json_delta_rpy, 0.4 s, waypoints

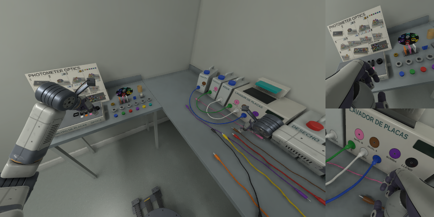R 533 -480 41, 24 17 -95, 56 -83 0, 12, tips 17 27 106, 17 66 107, 7 44 74, -10 40 66, -21 39 60. L 528 340 196, 20 -22 -96, -75 -67 0, 13, tips 18 -27 106, 17 -67 108, 6 -43 74, -10 -40 66, -21 -39 60. Base. Head 0 43. Camera 133 0 580, 73 0 -68, 0 -100 0

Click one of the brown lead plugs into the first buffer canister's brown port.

{"right": {"position": {"x": 7.4, "y": 10.0, "z": -32.3}, "rotation": {"roll": -0.7, "pitch": 0.3, "yaw": -1.6}, "grip": 0.00, "thumb": {"thumb_x": 0.6, "thumb_y": 5.4, "thumb_z": -0.8}, "index": {"index_x": 1.4, "index_y": -8.1, "index_z": -0.9}, "middle": {"middle_x": -0.1, "middle_y": -0.1, "middle_z": -0.1}, "ring": {"ring_x": 0.0, "ring_y": 0.0, "ring_z": -0.2}, "little": {"little_x": -0.2, "little_y": 0.0, "little_z": -0.2}}, "left": {"position": {"x": 0.1, "y": 0.0, "z": -0.1}, "thumb": {"thumb_x": 0.1, "thumb_y": 0.5, "thumb_z": 0.5}, "index": {"index_x": -0.1, "index_y": 0.0, "index_z": -0.1}, "middle": {"middle_x": 0.0, "middle_y": 0.0, "middle_z": 0.1}, "ring": {"ring_x": 0.0, "ring_y": -0.8, "ring_z": 0.0}, "little": {"little_x": 0.2, "little_y": 0.0, "little_z": 0.0}}}
